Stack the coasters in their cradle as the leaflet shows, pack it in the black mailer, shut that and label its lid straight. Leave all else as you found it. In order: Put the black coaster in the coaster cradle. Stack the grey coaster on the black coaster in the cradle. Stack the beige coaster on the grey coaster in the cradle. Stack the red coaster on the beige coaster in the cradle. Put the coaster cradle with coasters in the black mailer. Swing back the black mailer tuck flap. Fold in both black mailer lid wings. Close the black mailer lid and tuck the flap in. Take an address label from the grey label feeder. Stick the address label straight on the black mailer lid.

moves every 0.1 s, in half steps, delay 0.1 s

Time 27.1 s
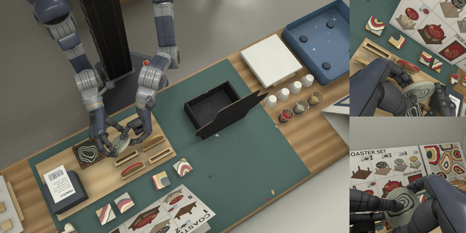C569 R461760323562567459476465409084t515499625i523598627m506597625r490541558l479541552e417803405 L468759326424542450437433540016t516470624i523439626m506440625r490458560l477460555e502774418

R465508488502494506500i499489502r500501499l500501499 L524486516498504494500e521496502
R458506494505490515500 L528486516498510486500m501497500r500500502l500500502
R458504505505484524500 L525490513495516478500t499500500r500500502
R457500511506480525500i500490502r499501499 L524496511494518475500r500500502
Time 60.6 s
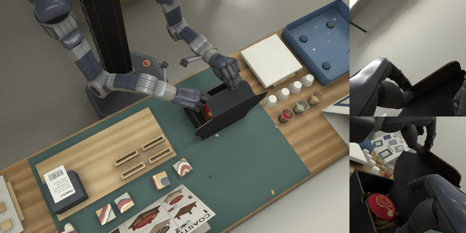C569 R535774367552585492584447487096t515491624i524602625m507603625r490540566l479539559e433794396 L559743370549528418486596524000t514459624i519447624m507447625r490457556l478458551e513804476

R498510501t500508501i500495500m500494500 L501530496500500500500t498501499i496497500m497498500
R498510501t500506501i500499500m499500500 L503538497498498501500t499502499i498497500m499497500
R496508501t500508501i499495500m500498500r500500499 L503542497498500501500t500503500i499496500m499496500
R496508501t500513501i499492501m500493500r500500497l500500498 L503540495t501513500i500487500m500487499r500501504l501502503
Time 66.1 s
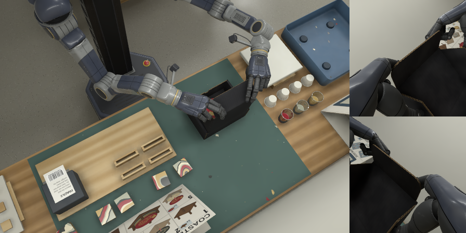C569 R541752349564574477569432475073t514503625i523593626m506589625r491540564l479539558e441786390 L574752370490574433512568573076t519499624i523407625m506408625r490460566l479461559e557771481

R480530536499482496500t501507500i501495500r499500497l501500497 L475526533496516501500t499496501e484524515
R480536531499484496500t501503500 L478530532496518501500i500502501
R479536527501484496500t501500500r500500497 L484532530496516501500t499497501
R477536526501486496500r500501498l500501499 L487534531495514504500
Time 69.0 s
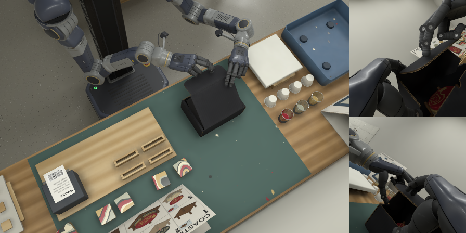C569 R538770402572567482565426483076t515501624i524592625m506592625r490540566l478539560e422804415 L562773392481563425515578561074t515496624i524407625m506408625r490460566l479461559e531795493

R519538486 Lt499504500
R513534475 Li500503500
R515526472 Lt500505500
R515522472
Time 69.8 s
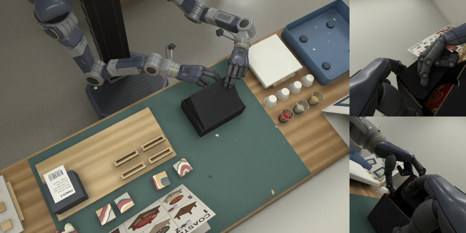C569 R544781395572567482565426484076t515501624i524592625m507592625r490540566l478539560e422804414 L562773391481568430518573566073t516496625i524408625m506408625r490460566l479461559e533794494

R492520507 L491510486536508489500
R488520510 L491512486538510488500t500509499e564442497
R485514513 L492510488536508489500t500510499
R476502516 L494502495528506489500
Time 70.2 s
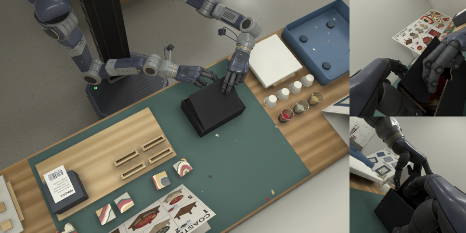C569 R542786397572567482565426484076t515501624i524592625m506592626r490540566l478539560e419805416 L561775389483586451527552581074t515496625i524407625m506408625r490460566l479461559e546783493

R462490514500502500500 L497494505517504493500t500509499
R446482500499504498500 L503490522504502499500t500499500
R431476481501504497500 L510494539494502502500t500495501i500503501
R419474462501506497500 L512514538490500503500t500494501i500504501
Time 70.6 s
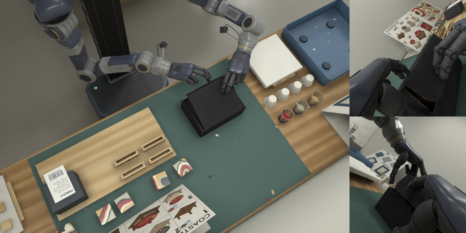C569 R533783398572566480564425483076t515501624i524592625m506593626r490540566l478539560e413806419 L562774392485590459531544585082t515504624i524406625m506408625r490460566l479461559e551777493

R415474449501508496500m500500499 L511536528487500504500
R416476444501508496500 L505550517487500504500t500498500i500506501
R423478446501508497500 L502552506489500504500e462534505
R441482459501506497500m501500500 L500544500490500503500i499507501
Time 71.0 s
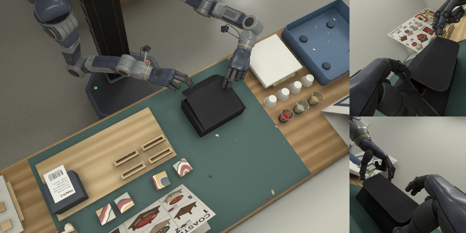C569 R515778387573565477561424478076t515501624i524592625m506592625r490540566l478539560e401807425 L564782397481585450529553580077t515499625i524406625m506408625r490460566l479461559e543785496

R461488476 L500534500492500502500
R480496489500502500500 L500518500i499505500
L500510500500500500500
R499500498
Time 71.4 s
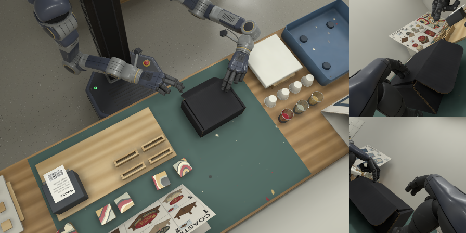C569 R508776383573564475560423477076t515501624i524592625m507593625r490540566l478539560e397807429 L564787397480581446528558576077t515499625i524407625m506406625r490460566l479461559e538790496

hold
Li498507501m500503501
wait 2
Lm500504501
Li499508500
R501500502
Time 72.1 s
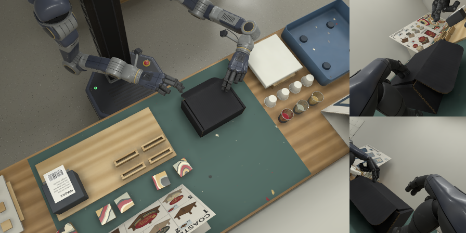C569 R508776383573564475560423477076t515501624i524592625m507593625r490540566l478539560e397807429 L564788397479581445528559576077t515499624i524407625m506406625r490460566l479461559e538790496

Lm500504500
Lm500504500
Li498507501
Lm500505501
R505496496501498502500t500492500i500507500m500507500 L502502506502500499500
R517490488502496506500t500490500i500510500m500511500 L505494515498502501500
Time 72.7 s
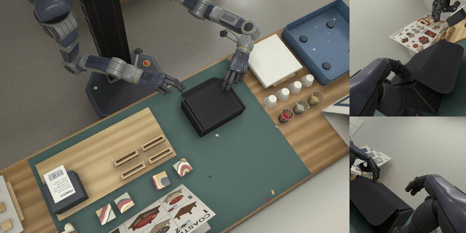C569 R508776383573564475560423477076t515501624i524592625m507593625r490540566l478539560e397807429 L564787397479581445528559576076t515499625i523408625m506407625r490460566l479461559e538790496

R535484479502492514500t500491500i500509500 L504484526491504505500m500505500
R558476470503486522500 L500476534481506508500i500505500
R570470462504482526500 L493476531474508510500i501499500m500498500
R572468457504480528500 L482486522470508511500i501496500m500497500
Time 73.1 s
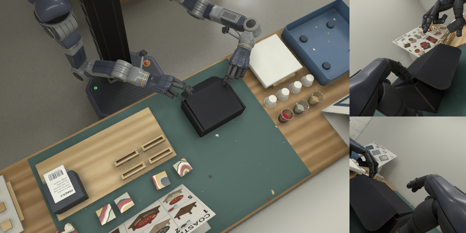C569 R516773378567572481569430480096t515491624i524603625m507603625r490540566l478539560e412806417 L565785402475576439528566570071t515499624i522414626m506411626r490460566l479461559e535791497

R563474462504482526500 L474494512474508510500i501495500
R546486473503488518500 L473498500481506508500i501496499m500498499
R527506485501494510500 L472500492489504505500
R511522495499496504500 L471502486e489506497
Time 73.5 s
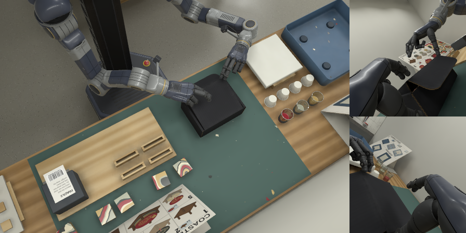C569 R531769370553584492583446487096t515491624i524603625m507603625r490540566l478539560e433795398 L560783404466560427525580554075t515499624i523409625m506408625r490460566l479461559e527797495

R501526497 L469502482i500499500
R497522499 L469502480
R496512501 L469498482
R498508501 L472494484
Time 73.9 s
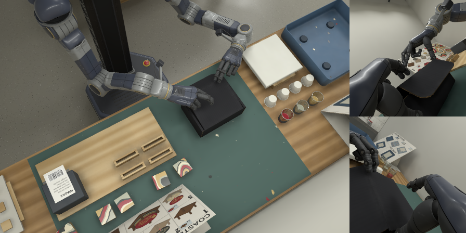C569 R532773369552585492584447489096t515491624i524603625m507603625r490540566l478539560e431796399 L554783400465559427525581553076t515499624i524407625m506408625r490460566l479461559e525798495

L477486488
L482472497
Rt500498499 L487458504
L491448505
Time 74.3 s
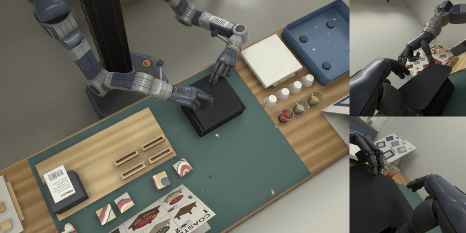C569 R531774369552585492584447489096t515492624i524603625m507603625r490540566l478539560e432796399 L549780398465559427525581553076t515499624i524407625m506408625r490460566l479461559e523799494

L496444501e530484508
Rt501498500 L499444498e536480508
L503446495e537478503
L503446491
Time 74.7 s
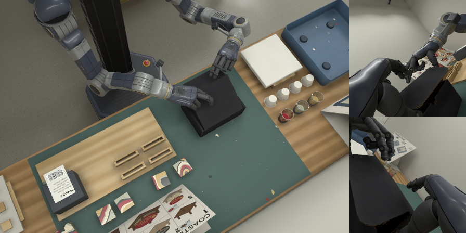C569 R531774369552585492584448489096t515491624i524603625m507603625r490540566l478539560e432796399 L548768398465559427525581553076t515499624i524407625m506408625r490460566l479461559e529796495

Rt501498499 L506454492
L513468494
L524484503t500499500
L536498516
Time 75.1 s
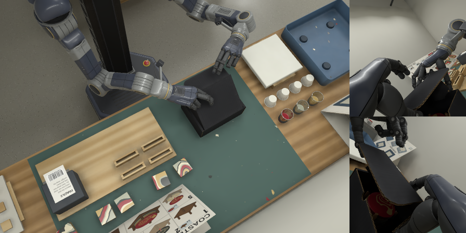C569 R531774369552585492584448489096t515491624i524603625m507603625r490540566l478539560e432796399 L551759397465559427525581553077t515500624i524407625m506408625r490460566l479461559e536791494

Rt500498499 L539510519500496500500
Rr499500500 L537518512502488499500
Rt501501500 L525528494504480499500e484510509
Rt501503501 L510536478506474498500
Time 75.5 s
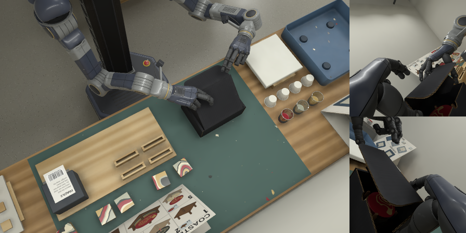C569 R531774369552585492584448489096t515490623i524603625m507603625r490540566l478539560e432796399 L559761399468559426523580555076t515499624i524407625m506408625r490460566l479461559e537790495

Rt501505501 L500534473506474498500
L498524480503480497500
L498512488503488497500
L498504494502494499500
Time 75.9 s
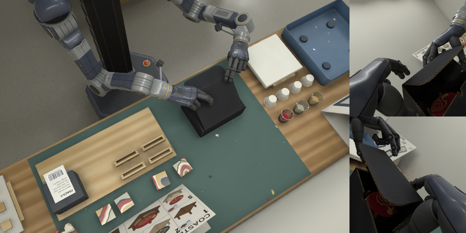C569 R531774369552585492584448489096t516493623i524603625m507603625r490540566l478539560e432796399 L561768394482562424514578561076t515499624i524407625m506408625r490460566l479461559e531795496

L498500501
Rr501500500
L498500501
Rt500501500
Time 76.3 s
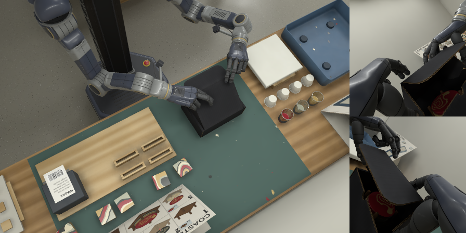C569 R531774369552585492584448489095t516494624i524603625m507603625r490540566l478539560e431796399 L561768394484563424512578562076t515499624i524407625m506408625r490460566l479461559e530795496

hold
L497500499
hold
Rt499502501r500501501
hold
Rr499501501
Rt499501500r499500500
R498502501t499503501i500492500m500491500
R494494500501500496500t500505501i500496501m500498500 L498502501
